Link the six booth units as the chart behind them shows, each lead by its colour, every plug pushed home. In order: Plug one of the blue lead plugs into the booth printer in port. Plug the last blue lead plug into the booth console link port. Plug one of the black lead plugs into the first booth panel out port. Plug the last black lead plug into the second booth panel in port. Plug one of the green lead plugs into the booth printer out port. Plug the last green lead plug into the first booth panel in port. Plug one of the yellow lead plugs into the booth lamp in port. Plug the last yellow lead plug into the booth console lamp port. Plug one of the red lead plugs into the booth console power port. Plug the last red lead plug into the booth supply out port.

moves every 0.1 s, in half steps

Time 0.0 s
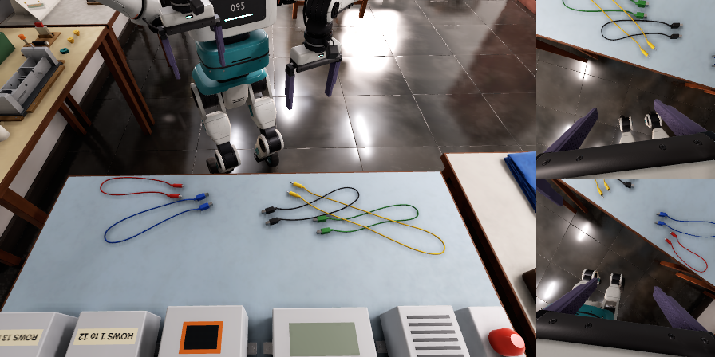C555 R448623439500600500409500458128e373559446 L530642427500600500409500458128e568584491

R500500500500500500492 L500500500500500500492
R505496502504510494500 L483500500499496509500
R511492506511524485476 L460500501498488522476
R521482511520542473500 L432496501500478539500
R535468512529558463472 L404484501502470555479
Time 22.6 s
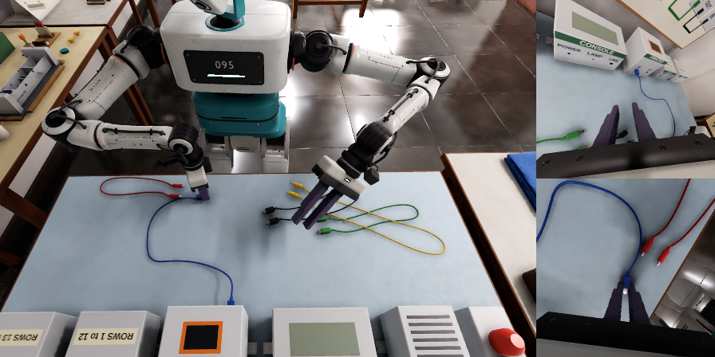C555 R447692371500600500469500595013e373624381 L518661331441566454424436506030e608616418

R500474500
R503446497500496500500
R513438490505474502500
R527444481510452505500
R534462476512440508500
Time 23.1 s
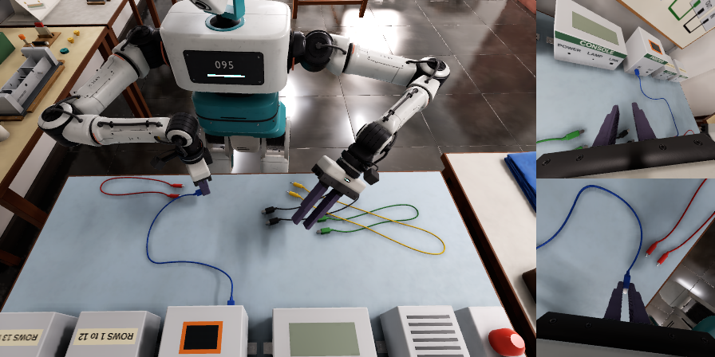C555 R450680369498600504451496587013e377618377 L518661331441566454424436506030e608616418

R536480475510434509500
R535490474508432510500
R535492474508432510500e568472476
R537494473506432510500e571454479
R536494471504432511500e573460482
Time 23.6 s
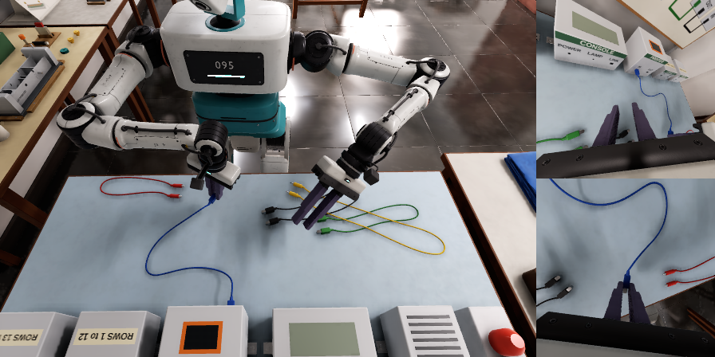C555 R460676362484598507410482539013e397610370 L518661331441566454424436506030e608616418

R534492472502432512500e573474489
R535492474501432513500e569460495
R537494473499432513500e564462499
R536494471497432514500e556478502
R534494472496432512500e546482503
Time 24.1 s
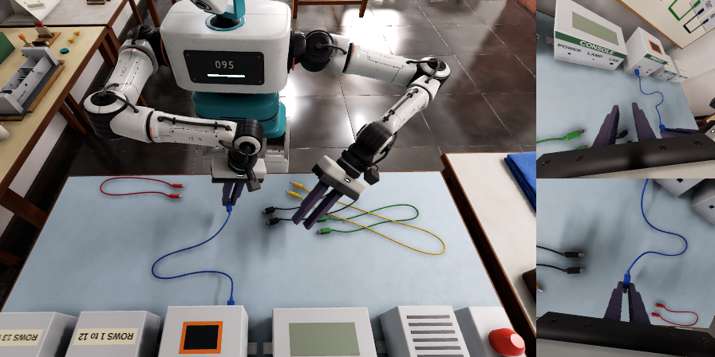C555 R470674354470595493408469476013e416602368 L518661331441566454424436506030e608616418

R536492471494432511500
R536492471492432512500
R539492472491432510500
R539492472490432508500
R536494471488432507500e503482503
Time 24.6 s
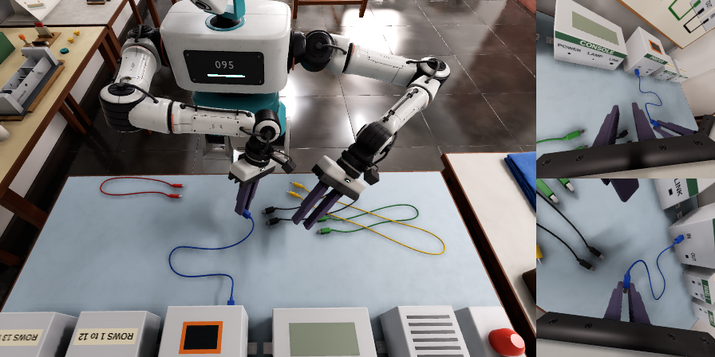C555 R480672346474591467445458428013e424598369 L518661331441566454424436506030e608616418

R536494471487432505500e489490500
R539492472489432504500
R539492472488432502500
R539492472486432501500
R539492472487432499500
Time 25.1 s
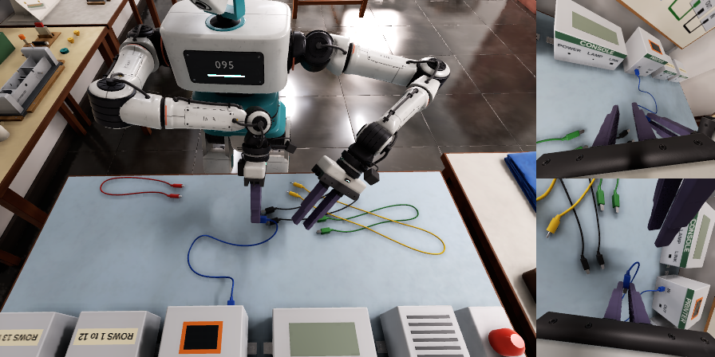C555 R491670338500584446501446416013e418595369 L518661331441566454424436506030e608616418

R539492474488432496500
R539494474487432494500e442498501
R539494474486432492500
R539492474488432492500
R536494475490434491500
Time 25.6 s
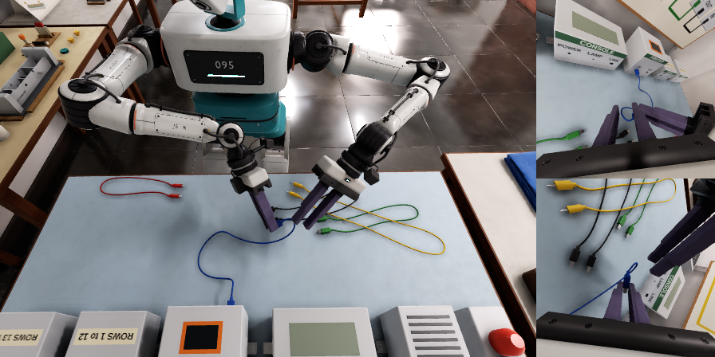C555 R502668330539577449548436440013e403596369 L518661331441566454424436506030e608616418

R532494477492440490500
R529494480495448491500
R526494484496454491500
R524494484496458491500
R523494482495460493500
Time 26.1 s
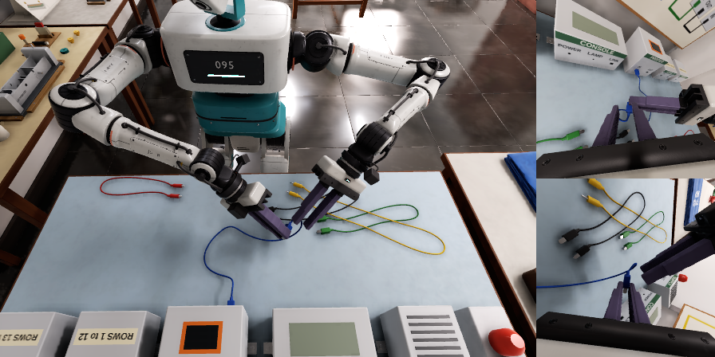C555 R509667325566570472564429472013e397600370 L518661331441566454424436506030e608616418

R524494484495462493500e503582497 Le500500500
R521496488496462491500
R518496486498462490500
R514496492498474494500
hold
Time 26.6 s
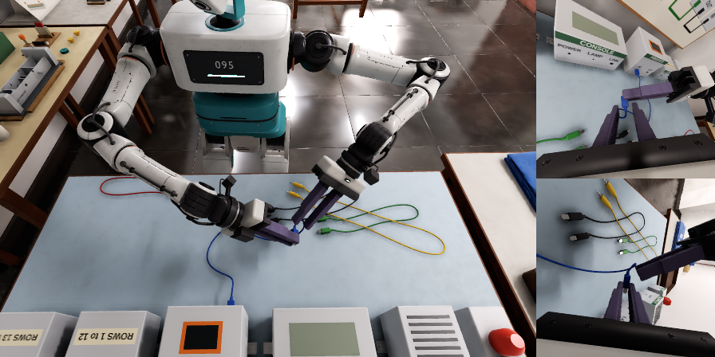C555 R515666321576565494564424494013e403618369 L518661331441566454424436506030e608616418

R500500500497498499500
hold
hold
hold
L499502498
L491512493
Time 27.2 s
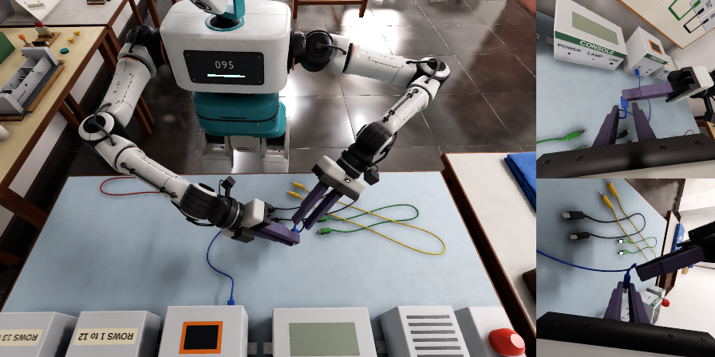C555 R515666321577564494564423496013e402619369 L518661330441566454424436506030e607617418

L485522489
L484522487500502500500
L484518487
L488512492
L496508495
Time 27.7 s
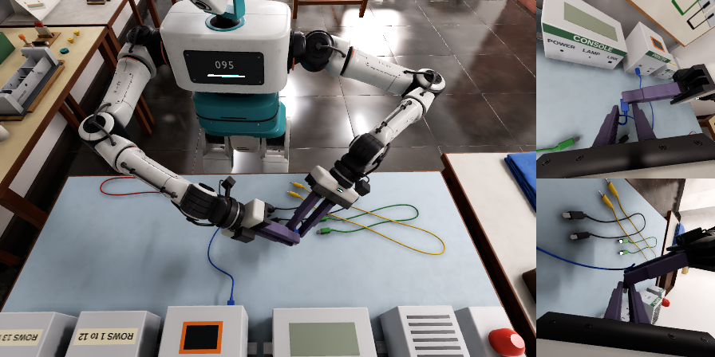C555 R515666321576564494564423496013e402619369 L514666327440566455424436506030e605622413

L499504498
hold
hold
L500500500500500500470
hold
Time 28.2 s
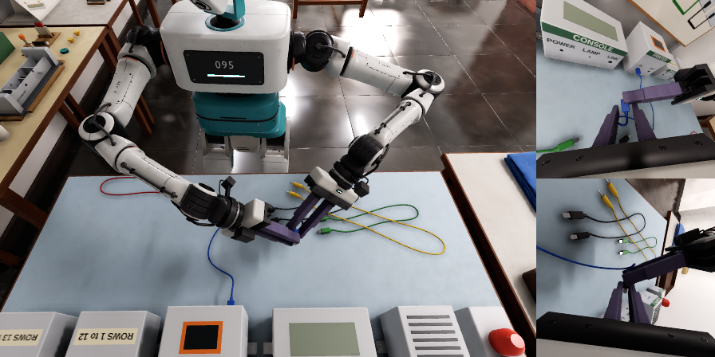C555 R515666321576564494564423496013e402619369 L514667327440566455424436506030e605622413

hold
hold
L500500500
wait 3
R500500500501500502517
hold
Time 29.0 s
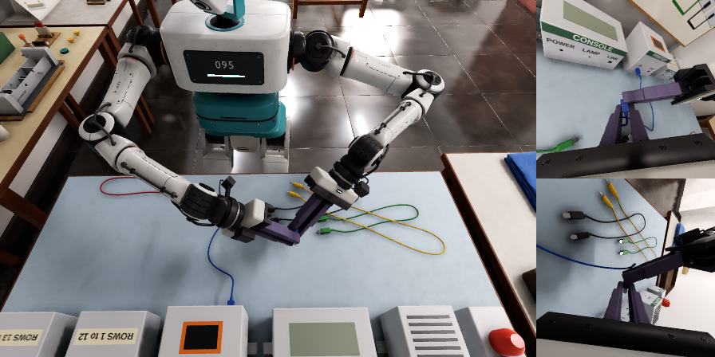C555 R515666321576565494564424496013e403619369 L514666327440566455424435506016e605622413

hold
hold
hold
hold
R487490501
R467472502
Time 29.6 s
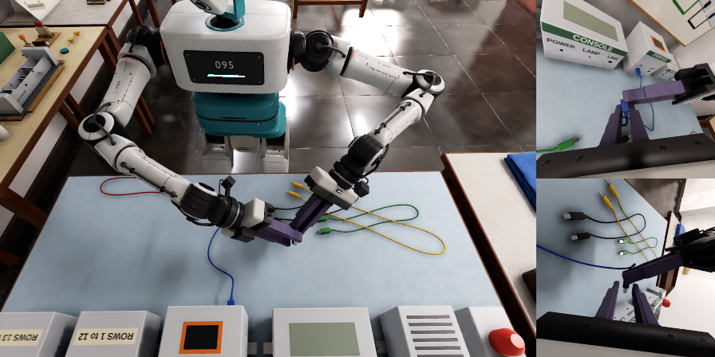C555 R514665322576565495565424495030e402618369 L514667327440566455424436506016e605622413

R443466503503516507500
R424472504510540520500e439412509 Le500500500
R419484506517554528500e458388512 L500504494499498492500
R427496505522560530500e486396514 L497512482498498479500
R433504505528562528500e509416512 L493524464499496464500e465528432
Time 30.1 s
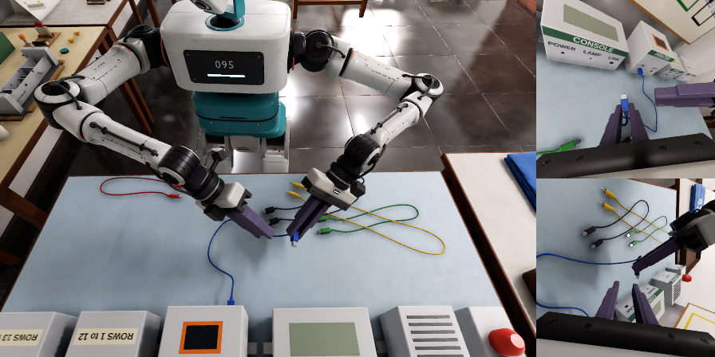C555 R495659323557579477569438462030e390596372 L513668325446570454419442506016e603625409

R435504504530562523500e514436509 L491534450497492449500
R435504504531562518500e514454508 L489536440496492441500
R436504506534564515500e513468506 L490536435498492439500
R438502505536564510500e507476506 L493536432498492445500
R438504507536562503500e498486505 L495534431497494458500
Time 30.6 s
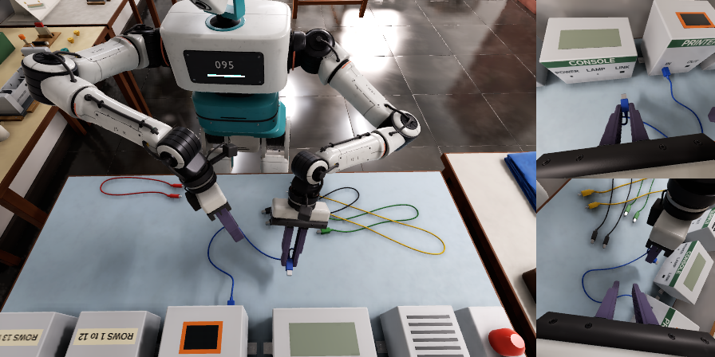C555 R477660324529593478537468413030e392584375 L511678309490586451401489501016e581632381

R440502506536562499500e486492508 L497532437499496475500
R440502506535564495500e477500507 L498530445
R442502505532564490500e465506509 L500522461
R444502505531562486500e455508516
R442500505529562482500e446508521 L501502497
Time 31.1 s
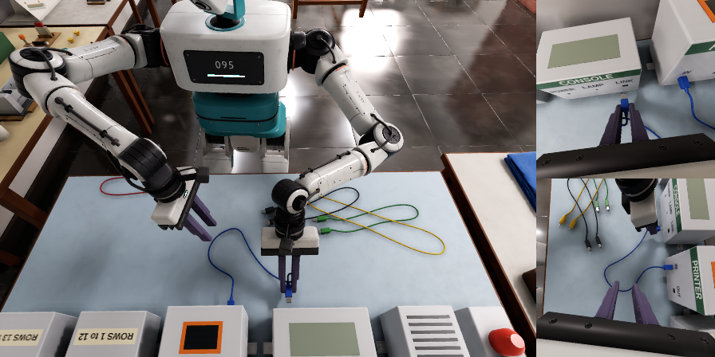C555 R460660325528596492477499403030e384584377 L510684297501587450400500499016e571633374

R444500505526562479500
R446502504523562476500
R446502504520564475500
R444500505515564473500e424510553
R445500502513564472500e423512562
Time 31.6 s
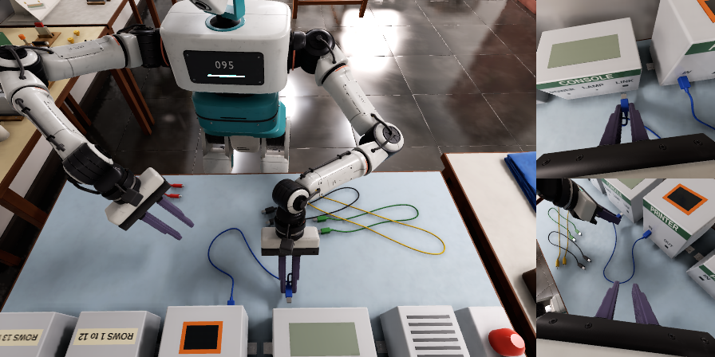C555 R444660327545589489428529436030e364587389 L511684297500587450400500499016e571633374

R445500502509564469500e426514570
R445502502505564468500
R447500501503564469500
R447500501499562470500
R453500501498556473500e457528571
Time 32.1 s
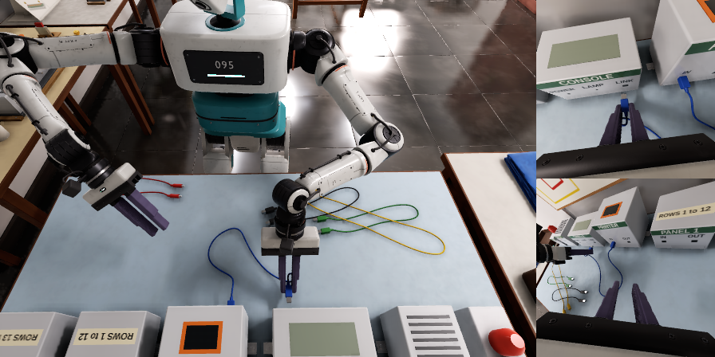C555 R429661327555573460417555488030e345592410 L511684297500587450400500499016e571633374

R464498501496544480500e465534559
R477500501497528486500e481524535
R491500499500512494500e492512514
R498502501e500502500
hold
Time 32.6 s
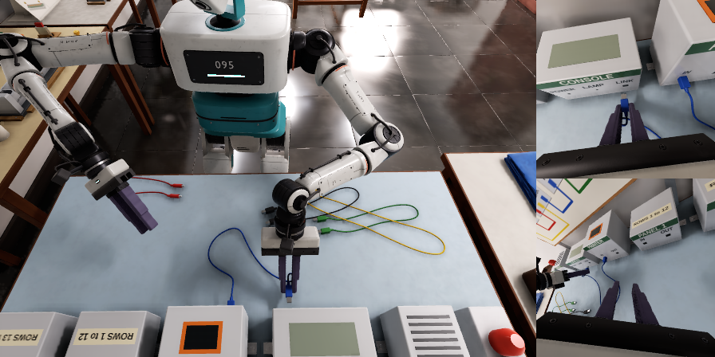C555 R424660327552567447423564505030e340597418 L511684297500587450400500499016e571633374

hold
L495500491
L489500483
L491500482
L496500484
